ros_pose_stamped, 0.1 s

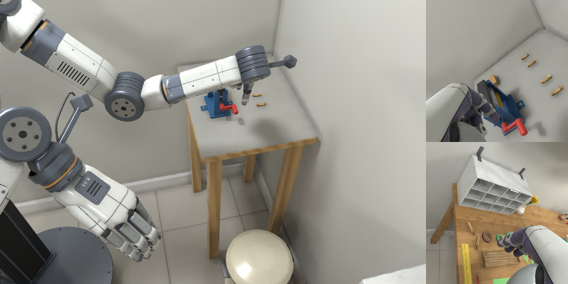R 519 -48 339, 0 0 -100, 100 0 0, 96, tips 15 -12 123, 21 106 124, 4 106 125, -13 107 122, -28 104 102. L 540 510 176, -2 5 -100, 58 -81 -5, 29, tips 14 -16 125, 15 -78 126, 7 -44 74, -10 -40 65, -21 -39 59. Camera 765 -264 886, -25 61 -76, 92 38 1
right_pose: {position: {x: 0.5188, y: -0.0479, z: 0.3385}, orientation: {x: -0.707, y: -0.707, z: 0.000, w: 0.000}}
right_gripper: {position: 0.0960}
right_thumb: {thumb_x: 0.0149, thumb_y: -0.0120, thumb_z: 0.1231}
right_index: {index_x: 0.0211, index_y: 0.1056, index_z: 0.1242}
right_middle: {middle_x: 0.0039, middle_y: 0.1063, middle_z: 0.1253}
right_ring: {ring_x: -0.0125, ring_y: 0.1067, ring_z: 0.1216}
right_little: {little_x: -0.0281, little_y: 0.1043, little_z: 0.1022}
left_pose: {position: {x: 0.5397, y: 0.5097, z: 0.1760}, orientation: {x: -0.952, y: -0.303, z: 0.000, w: 0.027}}
left_gripper: {position: 0.0294}
left_thumb: {thumb_x: 0.0144, thumb_y: -0.0164, thumb_z: 0.1249}
left_index: {index_x: 0.0148, index_y: -0.0776, index_z: 0.1255}
left_middle: {middle_x: 0.0067, middle_y: -0.0439, middle_z: 0.0737}
left_ring: {ring_x: -0.0097, ring_y: -0.0400, ring_z: 0.0651}
left_little: {little_x: -0.0213, little_y: -0.0387, little_z: 0.0594}

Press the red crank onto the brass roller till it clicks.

right_pose: {position: {x: 0.5186, y: -0.0472, z: 0.3385}, orientation: {x: -0.707, y: -0.707, z: 0.000, w: 0.000}}
left_pose: {position: {x: 0.5415, y: 0.5087, z: 0.1790}, orientation: {x: -0.952, y: -0.303, z: 0.000, w: 0.027}}
left_thumb: {thumb_x: 0.0144, thumb_y: -0.0165, thumb_z: 0.1249}
left_index: {index_x: 0.0148, index_y: -0.0775, index_z: 0.1256}
left_middle: {middle_x: 0.0067, middle_y: -0.0440, middle_z: 0.0738}
left_ring: {ring_x: -0.0097, ring_y: -0.0400, ring_z: 0.0659}
left_little: {little_x: -0.0211, little_y: -0.0387, little_z: 0.0596}
